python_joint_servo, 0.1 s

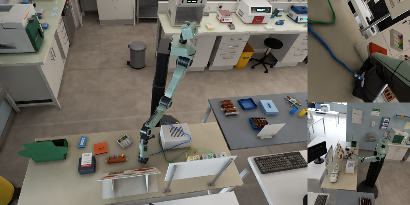R joints 111 43 49 18 -52 -61, -161 -742 1, -34 -17 -92, 44 -90 0, 4, tips 22 39 129, 24 71 130, 8 53 89, -13 48 80. Torso joints 661. Base. Camera -34 -1465 1571, -6 66 -75, 99 16 6
arm.servo_j([1.941, 0.742, 0.847, 0.307, -0.902, -1.058])
arm.gripper.move(0.004)
arm.move_thumb(0.022, 0.039, 0.129)
arm.move_index(0.024, 0.071, 0.130)
arm.move_middle(0.008, 0.053, 0.089)
arm.move_ring(-0.013, 0.048, 0.080)
torso.move(0.661)
base.move(0.000, 0.000, 0.000)

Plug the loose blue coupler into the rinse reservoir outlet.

arm.servo_j([1.942, 0.742, 0.838, 0.307, -0.898, -1.063])
arm.move_thumb(0.023, 0.040, 0.127)
arm.move_index(0.025, 0.069, 0.129)
arm.move_middle(0.008, 0.053, 0.087)
arm.move_ring(-0.013, 0.048, 0.078)
